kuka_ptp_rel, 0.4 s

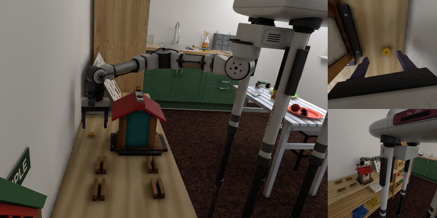R joints 43 86 -98 79 -92 81 -62, 836 -33 52, 1 1 -100, 99 14 1, 78. Torso joints 681. Base. Camera 772 977 528, -21 -91 -35, -98 18 11

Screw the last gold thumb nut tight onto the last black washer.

PTP_REL {A1 0.13, A2 -0.97, A3 -0.85, A4 -0.02, A5 -0.79, A6 -1.01, A7 0.03}
